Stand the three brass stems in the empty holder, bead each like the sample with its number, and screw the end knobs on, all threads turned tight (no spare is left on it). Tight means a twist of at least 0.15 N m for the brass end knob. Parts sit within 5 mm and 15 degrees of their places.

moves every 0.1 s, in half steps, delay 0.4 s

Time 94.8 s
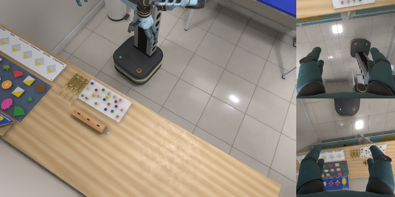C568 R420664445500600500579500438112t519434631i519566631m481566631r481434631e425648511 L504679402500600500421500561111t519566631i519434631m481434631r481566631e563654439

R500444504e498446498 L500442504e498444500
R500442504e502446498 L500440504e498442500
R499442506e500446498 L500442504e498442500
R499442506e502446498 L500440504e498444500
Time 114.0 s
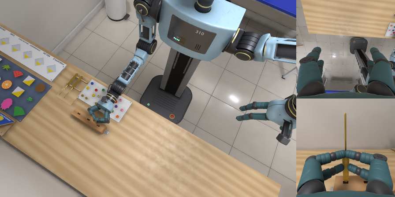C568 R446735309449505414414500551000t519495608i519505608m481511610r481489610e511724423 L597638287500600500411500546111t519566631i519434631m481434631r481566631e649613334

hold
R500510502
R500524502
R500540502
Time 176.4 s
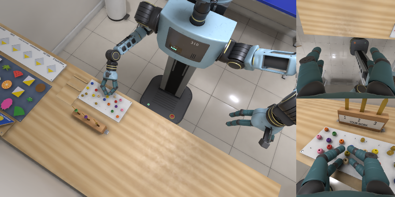C568 R456763363488554417401500514000t519493631i519510631m481516631r481484631e514731465 L597656287500600500411500546111t519566631i519434631m481434631r481566631e649631334

Rt500503498i500496497m500495498r500506498
hold
hold
Rt500502499
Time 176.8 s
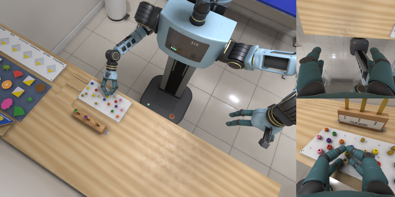C568 R456763363488554417401500514000t519495631i519507631m481515631r481486631e514731465 L597656287500600500411500546111t519566631i519434631m481434631r481566631e649631334

R500498502
R500494502m500495499
R500484502
R500466498
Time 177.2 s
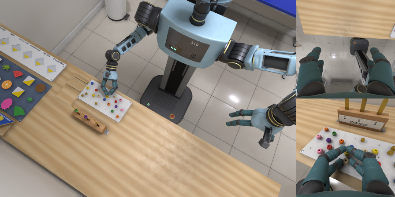C568 R456763363488554417401500514000t519495631i519508631m481515631r481486631e514731465 L597656287500600500411500546111t519566631i519434631m481434631r481566631e649631334

R499444490502502500500
R500424462508510499500t500501499
R499414432514518498500
R496408407517526496500
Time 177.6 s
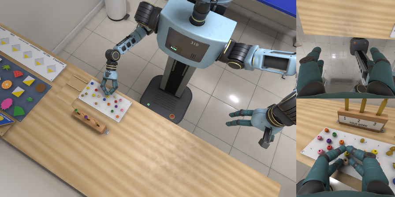C568 R456762363488554417401500514000t519495631i519508631m481515631r481486631e514731465 L597656287500600500411500546111t519566631i519434631m481434631r481566631e649631334

R493406397517530496500t500502499
R493404397508532497500
R495404399500532502500
R497404401489530505500
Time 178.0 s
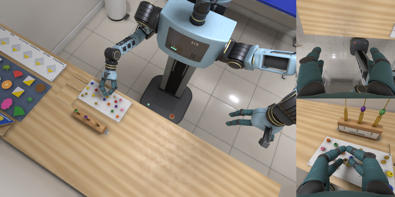C568 R456748353483560422402500522000t519494630i519508630m481515631r481486631e510737454 L597656287500600500411500546111t519566631i519434631m481434631r481566631e649631334

R496406403483528508500
R490416404483524508500
R482430410487518507500
R476450427491510505500
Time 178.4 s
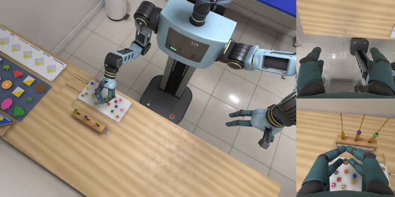C568 R454734337471563428407500538000t519494630i519507630m481515631r481486631e504742434 L596657287500600500411500546111t519566631i519434631m481434631r481566631e649631334

R476468447
R481486472
R489498487
hold
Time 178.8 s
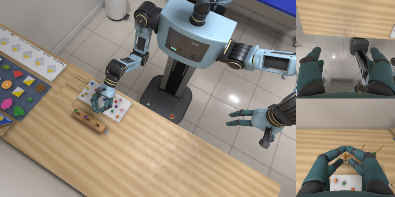C568 R452719319458555428414500551000t519494630i519507630m481515631r481486631e500739410 L597657287500600500411500546111t519566631i519434631m481434631r481566631e649631334

R498504500e494500503
hold
hold
hold
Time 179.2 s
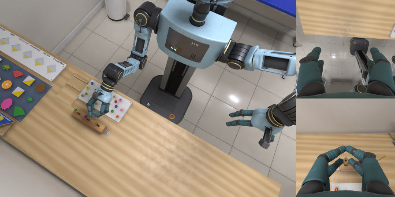C568 R449717315457554428414500551000t519494630i519507630m481515631r481486631e499738406 L597656287500600500411500546111t519566631i519434631m481434631r481566631e649631334

R500500504
hold
R498500502
R491500491
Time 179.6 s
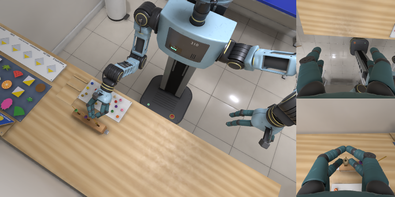C568 R449718314457554427414500551000t519494630i519507630m481515631r481486631e498738406 L597656287500600500411500546111t519566631i519434631m481434631r481566631e649631334

R484502480
R484504478
R488508485
R495512493
R498516500
R500532502
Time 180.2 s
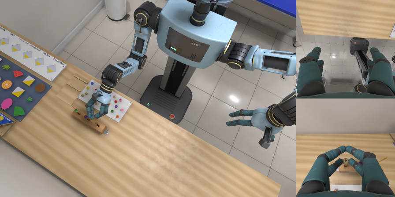C568 R448718312457554427414500551000t519494630i519507630m481515631r481486631e497737405 L597656287500600500411500546111t519566631i519434631m481434631r481566631e649631334

R498546502
R498568502
R498580502
R500578502e512512534
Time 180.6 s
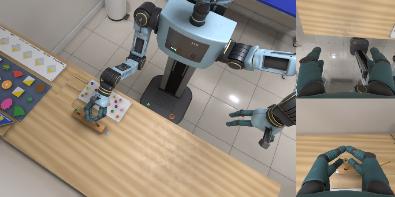C568 R447720311457554427414500551000t519494630i519507630m481515631r481486631e498738405 L597656287500600500411500546111t519566631i519434631m481434631r481566631e649631334

R500562502e507508527
R500538502
hold
hold
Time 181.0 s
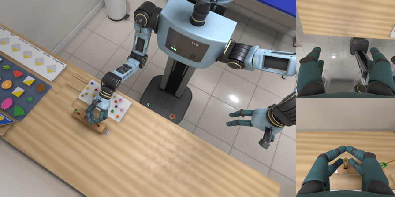C568 R446732310457554427414500551000t519494630i519507630m481515631r481486631e500740411 L597656287500600500411500546111t519566631i519434631m481434631r481566631e649631334

hold
hold
R500498504
Rt500501500i500497499
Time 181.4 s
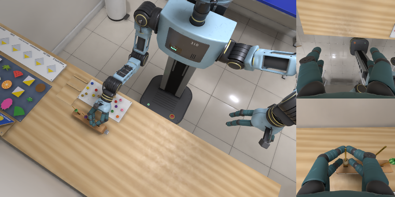C568 R446739310457554427414500551000t519494630i519507630m481515631r481486631e501740413 L597656287500600500411500546111t519566631i519434631m481434631r481566631e649631334

Rt500496500i500502500m500498499r500501499
R502500504t500489501i500509501m500502500r500497500
R501500506t500488501i500511501m500504500r500495500
R506498515m500504500
R518496536
R525498565500502500500r500499500
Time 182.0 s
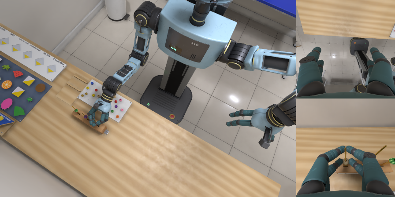C568 R446739310457554427414500551000t519492631i519508630m481515631r481485631e501740413 L597656287500600500411500546111t519566631i519434631m481434631r481566631e649631334

R518506594500508500500
R500516613500514500500
R479526622500518500500e534502596
R465532623500520500500e530494596
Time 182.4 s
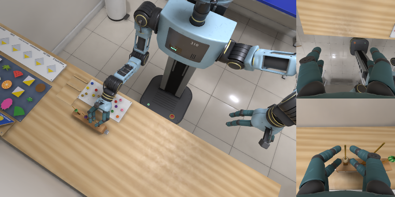C568 R448738314457554427414500551020t519482632i519518631m481519631r481481631e504741417 L597657287500600500411500546111t519566631i519434631m481434631r481566631e649631334

R459534622500522500500e530488592
R457536622500522500500
R457536622500522500500
R459536620500522500500
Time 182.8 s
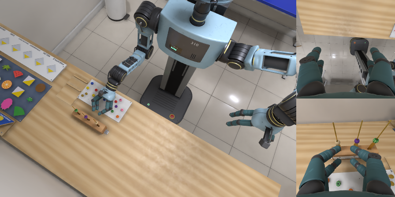C568 R449740330453554430417500556021t519481632i519519631m481519631r481481631e509742429 L597656287500600500411500546111t519566631i519434631m481434631r481566631e649631334

R462540613500522500500
R468544593500518500500
R479550562502512500500
R490546533
